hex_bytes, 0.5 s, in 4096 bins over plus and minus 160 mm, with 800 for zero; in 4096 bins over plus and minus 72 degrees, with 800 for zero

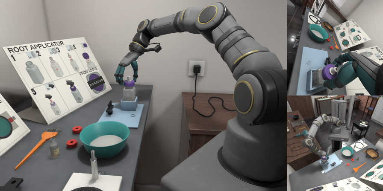R -61 232 773, 0 100 -1, -78 -1 -62, 50, tips 13 8 105, 20 71 106, 6 70 106. Base. Camera 357, 0 36 93, 100 0 0

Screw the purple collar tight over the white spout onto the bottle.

8227EA80F8057FE81EB4C8028358008007978007FF799801800800800
